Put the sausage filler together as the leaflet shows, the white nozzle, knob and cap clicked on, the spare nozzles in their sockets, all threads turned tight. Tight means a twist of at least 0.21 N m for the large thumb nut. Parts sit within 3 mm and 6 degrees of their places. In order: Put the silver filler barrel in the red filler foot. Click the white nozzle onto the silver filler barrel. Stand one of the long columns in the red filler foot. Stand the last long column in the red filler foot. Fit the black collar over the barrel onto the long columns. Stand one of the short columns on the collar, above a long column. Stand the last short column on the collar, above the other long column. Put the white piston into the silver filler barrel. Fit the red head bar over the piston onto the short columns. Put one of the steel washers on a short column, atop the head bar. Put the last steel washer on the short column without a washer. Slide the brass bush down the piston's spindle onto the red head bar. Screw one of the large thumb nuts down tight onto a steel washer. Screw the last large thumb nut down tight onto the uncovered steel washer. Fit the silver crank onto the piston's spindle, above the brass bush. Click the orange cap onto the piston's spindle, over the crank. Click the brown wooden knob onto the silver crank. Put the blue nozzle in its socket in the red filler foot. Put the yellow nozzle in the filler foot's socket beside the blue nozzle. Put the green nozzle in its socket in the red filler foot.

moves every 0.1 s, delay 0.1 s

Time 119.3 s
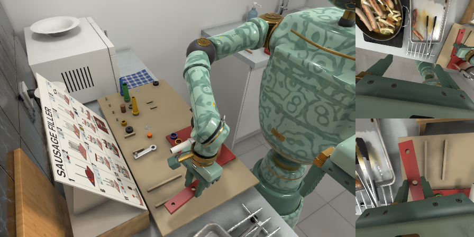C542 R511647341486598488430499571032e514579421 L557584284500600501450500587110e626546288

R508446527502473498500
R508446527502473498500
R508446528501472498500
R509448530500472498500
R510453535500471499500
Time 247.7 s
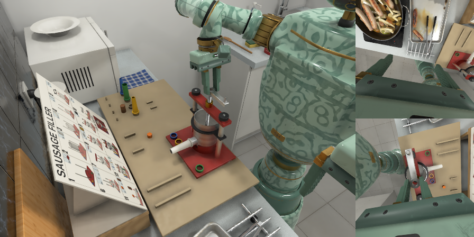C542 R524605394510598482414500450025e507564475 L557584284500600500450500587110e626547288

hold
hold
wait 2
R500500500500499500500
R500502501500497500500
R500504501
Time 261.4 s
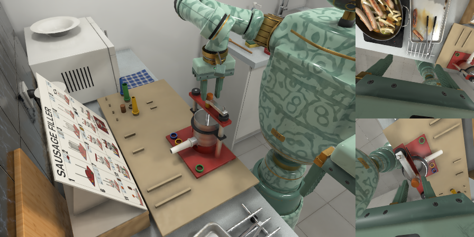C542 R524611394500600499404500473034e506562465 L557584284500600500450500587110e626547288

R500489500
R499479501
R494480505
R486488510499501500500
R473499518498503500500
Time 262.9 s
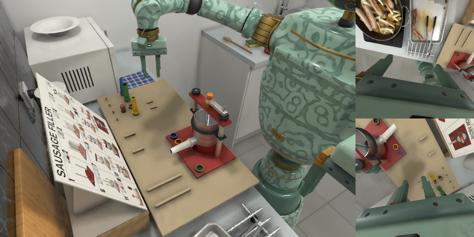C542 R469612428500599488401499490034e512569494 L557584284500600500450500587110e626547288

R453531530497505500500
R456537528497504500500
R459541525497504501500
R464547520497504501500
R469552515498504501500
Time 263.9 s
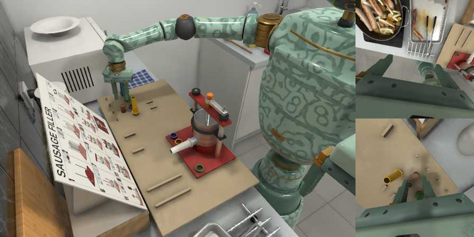C542 R437655445500598479400500501034e505590480 L556584284500600500450500587110e626547288

hold
R500501499
hold
hold
hold
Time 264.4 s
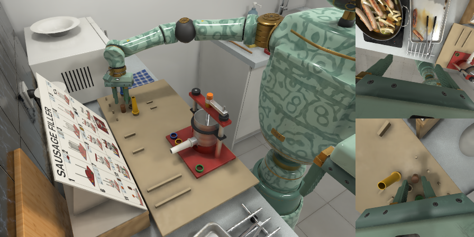C542 R437657445499598479400500501034e505591479 L557584284500600500450500587110e626547288

hold
R501507499
R501514497
R500516496
R500513497
R500507499
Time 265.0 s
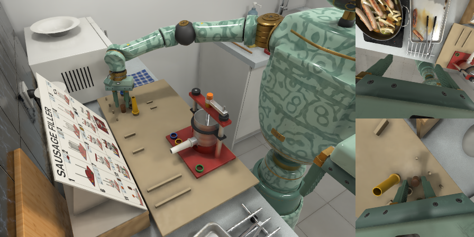C542 R437663443500598479400500501034e505594477 L557584284500600500450500587110e626547288

R501502500
hold
R501500500500500499465
hold
R500499500500500500500
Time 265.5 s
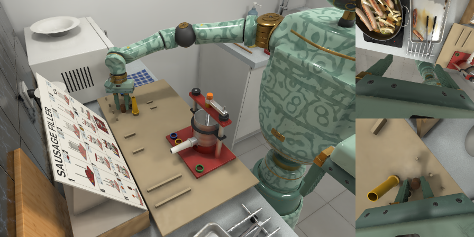C542 R437664443500598479400501501020e505594476 L557584284500600500450500587110e626547288

hold
R500498501
R500493501
R500488500
R501489500
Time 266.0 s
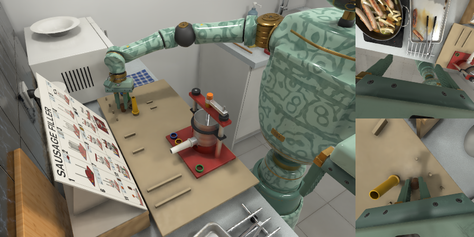C542 R437661443500598479400500502020e505593477 L557584284500600500450500587110e626547288

R501494500
hold
hold
R501488497
R502477493500498500500
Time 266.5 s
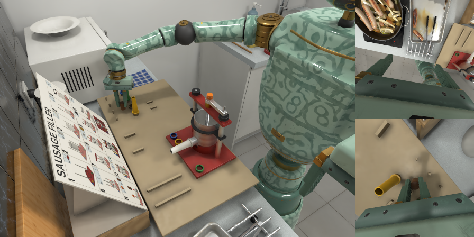C542 R437658443500598479400500502020e505591478 L556584284500600500450500587110e626547288

R503474483500495500500
R506477472501492500500
R515479464501490500500
R525479462501488500500
R536476465501487500500
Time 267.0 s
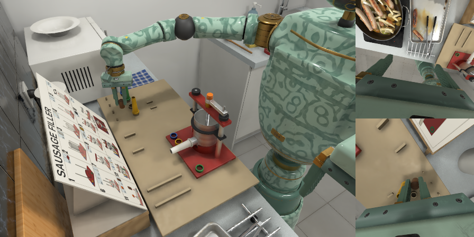C542 R443646428502598481401500486020e504585476 L556584283500600500450500587110e626547288

R544474468500486500500
R548473468500485500500
R548473468500485499500
R549472467500485499500
R549472467500485499500
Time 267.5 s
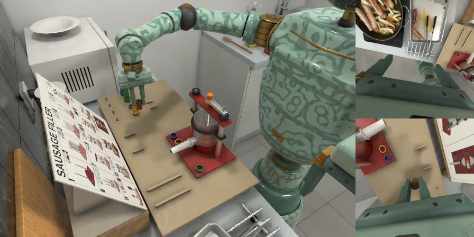C542 R467632410506598483408499460020e506577480 L557584284500600500450500587110e626547288

R549472468500485499500
R548472468500485498500
R548473467500485498500
R549472466500485499500e499482476
R549472467500485499500e500482474
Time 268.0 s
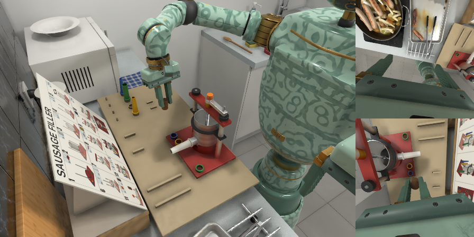C542 R493617393511598486423500436020e505569472 L556584284500600500450500587110e626546288

R549472469499485499500e501483472
R550473472499485499500e503483475
R551474476499485499500e504484475
R549477485499486498500
R545481494499488498500
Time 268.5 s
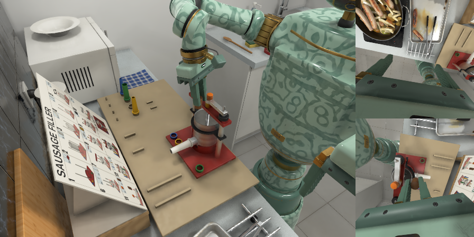C542 R518604380515598489441500419020e506561460 L557584284500600500450500587110e626547288

R534487501499491499500
R522492503499494499500
R511496503
R504498501
hold
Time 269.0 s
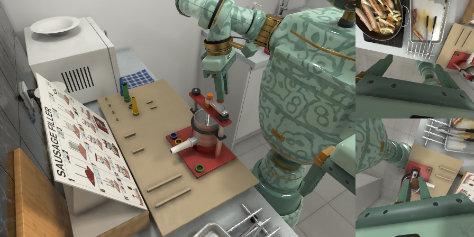C542 R531599380519598490451500413020e507558457 L557584284500600500450500587110e626547288

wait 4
R501500500
R503501499
R505502498
R505502498
R505502498
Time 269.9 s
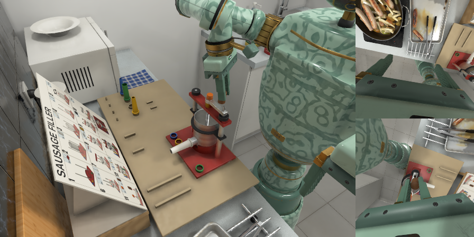C542 R532600380518598490451500413020e507558456 L557584284500600500450500587110e626547288

R505502498
R504503498
R502504499
R501505500
R501505500
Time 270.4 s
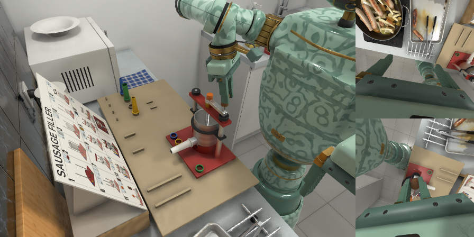C542 R534602378518598490451500413020e507559455 L557584284500600500450500587110e626547288

R500505501
R500506501
R501506500
R501505500
R500505500
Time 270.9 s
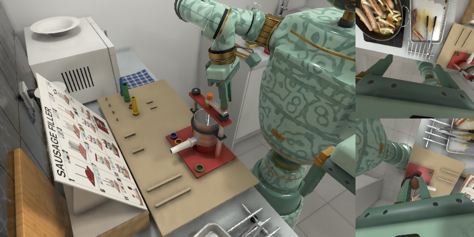C542 R534605379519598490451500413020e506561455 L557584284500600500450500587110e626547288

R500505500
R500504501
hold
hold
hold
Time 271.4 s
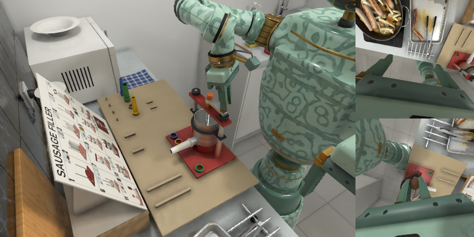C542 R534607379518598490451500413020e506562455 L557584284500600500450500587110e626547288

R501502500
R501504500
R501505500
R500507501
hold
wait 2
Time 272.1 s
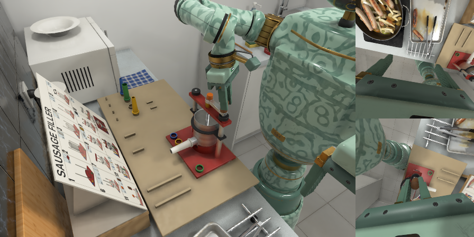C542 R534607379518598489451500413020e506562455 L557584284500600500450500587110e626547288

R500503500
R500499500
R500498500
R501497501
R501497501
hold
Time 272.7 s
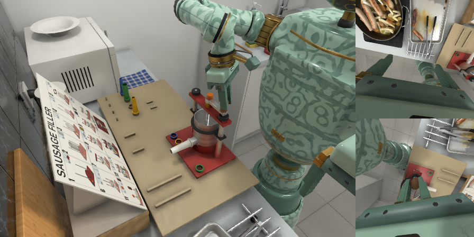C542 R534607379519598489451500413020e506562455 L557584284500600500450500587110e626547288

hold
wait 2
R501500501
R501501501500500500516
R501501501
hold
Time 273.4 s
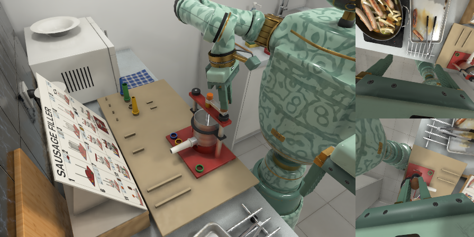C542 R534607379519598489451500413036e506562455 L557584284500600500450500587110e626547288

hold
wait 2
R499490502
R496480504
R492479507500502501500
R488485511501505501500
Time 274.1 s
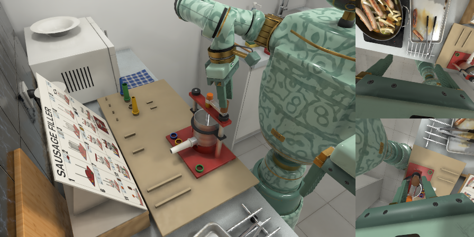C542 R533603379519598489451500413036e507560456 L557584284500600500450500587110e626547288

R480497520502510501500
R471507529503515501500
R464512537503519501500
R459512543503522501500
R458512545502523502500
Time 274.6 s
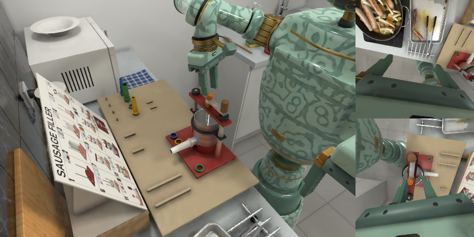C542 R520602391514598489433502426036e507560470 L557584284500600501450500587110e626547288

R457512544502523502500
R456512544502523502500
R456512544502524502500
R456514545502524502500
R456515545502524502500
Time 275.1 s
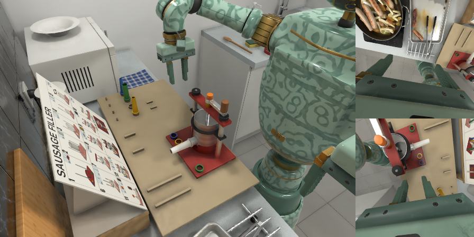C542 R496609415507599487408501461036e511567492 L557584284500600500450500587110e626547288

R457516544501523502500
R457518542500523502500
R457521543500523502500
R458522543500523502500
R458522542500524502500
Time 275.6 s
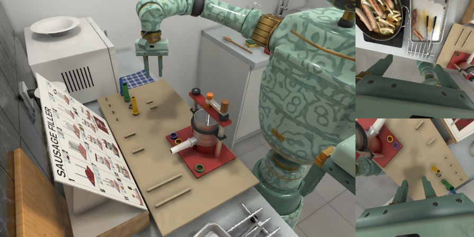C542 R473618438499599487400500503036e517574504 L557584284500600500450500587110e626547288

R458522541499524502500
R458523542498523502500
R458523542498523502500
R458522542498523502500
R460522540498522502500
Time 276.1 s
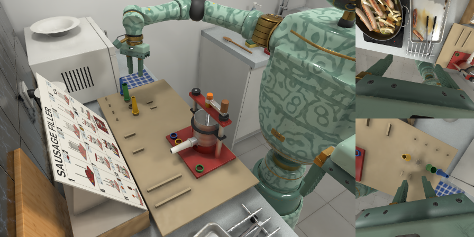C542 R448632463491599486413499549036e517580506 L557584284500600500450500587110e626547288

R465519534498519502500e491506487
R472516526498515502500e491505486
R481514516499510502500e492505488
R489513507500505501500
R495508501500502501500
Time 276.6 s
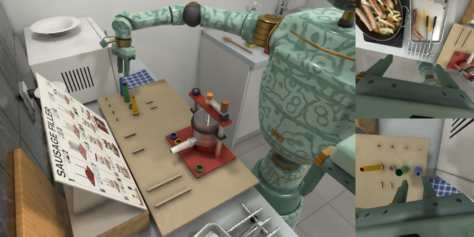C542 R434641477486598486429500570036e513583500 L556584284500600500450500587110e626547288

R498503500
R499500500
hold
hold
hold
hold
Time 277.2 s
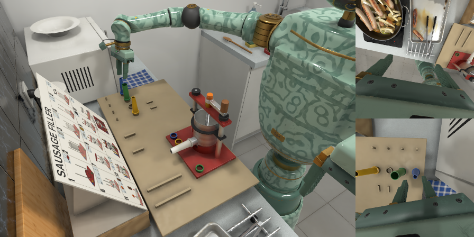C542 R432644477485598486430500572036e512584498 L557584284500600500450500587110e626547288

R500508499
R499517498
R497522497
R496523496
R497524496
